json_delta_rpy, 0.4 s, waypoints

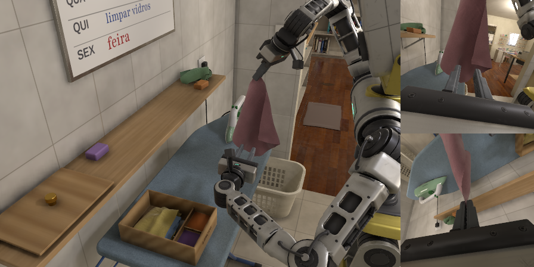R 402 -74 1279, 51 -16 -85, 37 93 5, 2. L 399 53 1074, -7 -99 9, -100 6 -7, 28. Base. Camera 236 941 1653, 30 -81 -50, -94 -33 -2

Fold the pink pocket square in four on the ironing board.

{"right": {"position": {"x": 3.1, "y": -0.6, "z": 1.1}, "rotation": {"roll": 0.3, "pitch": 0.3, "yaw": 12.6}, "grip": 0.03}, "left": {"position": {"x": -0.2, "y": -0.1, "z": -0.3}}}
